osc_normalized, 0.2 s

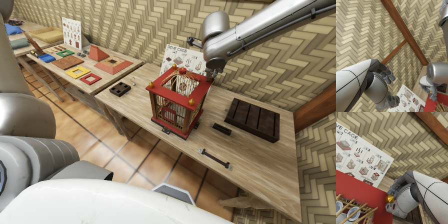R 643 -21 277, 0 0 -100, 89 -45 0, 18, tips 16 33 134, 26 69 135, 7 67 135, -11 47 60. L 634 150 581, 22 -26 -94, -60 72 -34, 42, tips 14 -22 134, 25 -80 135, 7 -80 135, -11 -80 131. Base. Camera 129 25 584, 61 20 -77, 31 -95 0

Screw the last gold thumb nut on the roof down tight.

[-0.002, 0.002, -0.003, 0.002, -0.012, 0.077, 0.64, 0.000, 0.000, 0.000, 0.000, 0.000, 0.000, 0.000, 0.008, 0.008, 0.000, 0.000, 0.000, 0.000, 0.003, 0.000, 0.000, 0.000, 0.000, 0.19, 0.000, 0.000, 0.000, 0.000, 0.000, 0.000, 0.000, 0.000, 0.000, 0.000, 0.000, 0.000, 0.000, 0.000, 0.000]
